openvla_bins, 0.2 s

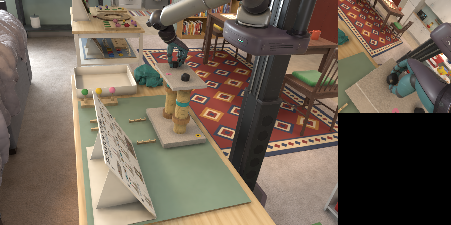R 26 -219 1273, -8 86 51, 78 -26 56, 28, tips 13 26 124, 24 69 125, 6 67 124, -10 43 56, -22 42 51. Base. Camera 773, 8 -86 -51

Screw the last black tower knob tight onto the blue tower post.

128 128 128 127 150 141 34 129 128 128 128 128 128 128 128 128 128 128 128 128 128 128 128 128 128
